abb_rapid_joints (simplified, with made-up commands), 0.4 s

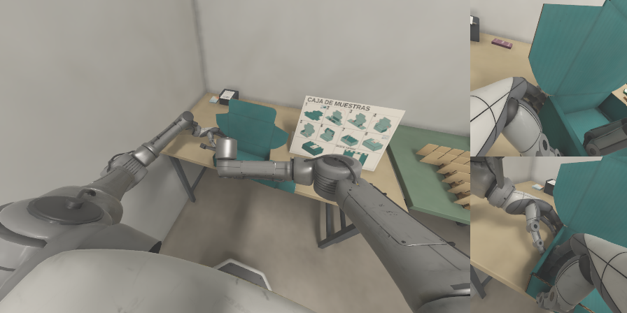R joints 70 2 -89 81 30 -66 111, 574 266 831, -8 28 -96, 100 6 -6, 37, tips 14 24 134, 24 77 135, 6 77 135, -11 77 131. L joints 31 43 -19 71 101 -62 4, 679 288 828, -25 -78 -58, -96 25 9, 80, tips 11 -3 134, 25 -98 136, 6 -99 135, -11 -99 131. Torso joints 743. Base. Camera 129 29 1437, 61 22 -76, 33 -94 0
T_ROB_R: MoveAbsJ [69.7,2.2,-89.4,81.0,30.1,-66.3,110.9], v10, fine, tool0;
T_ROB_R: g_MoveTo 36.6;
T_ROB_R: Set_thumb [14.3,24.2,133.8];
T_ROB_R: Set_index [24.2,77.0,135.3];
T_ROB_R: Set_middle [6.2,77.0,135.4];
T_ROB_R: Set_ring [-11.2,77.4,131.2];
T_ROB_L: MoveAbsJ [30.6,42.6,-19.2,71.0,100.6,-61.5,3.7], v10, fine, tool0;
T_ROB_L: g_MoveTo 79.5;
T_ROB_L: Set_thumb [10.7,-2.5,133.9];
T_ROB_L: Set_index [25.1,-97.8,135.7];
T_ROB_L: Set_middle [6.3,-98.7,135.5];
T_ROB_L: Set_ring [-11.1,-98.9,131.2];
Set_torso [742.6];
Set_base [0.0,0.0,0.0];

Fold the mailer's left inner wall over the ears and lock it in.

T_ROB_R: MoveAbsJ [70.6,2.3,-90.3,79.7,33.4,-62.5,106.9], v20, fine, tool0;
T_ROB_R: g_MoveTo 33.0;
T_ROB_R: Set_thumb [15.2,27.2,133.4];
T_ROB_R: Set_index [25.2,76.2,135.3];
T_ROB_L: MoveAbsJ [30.5,42.5,-19.2,70.9,100.6,-61.4,3.5], v10, fine, tool0;
T_ROB_L: g_MoveTo 78.5;
T_ROB_L: Set_thumb [10.7,-4.2,133.9];
T_ROB_L: Set_index [25.1,-98.6,135.7];
T_ROB_L: Set_middle [6.3,-98.5,135.2];
T_ROB_L: Set_ring [-11.1,-99.7,131.2];
Set_torso [743.7];
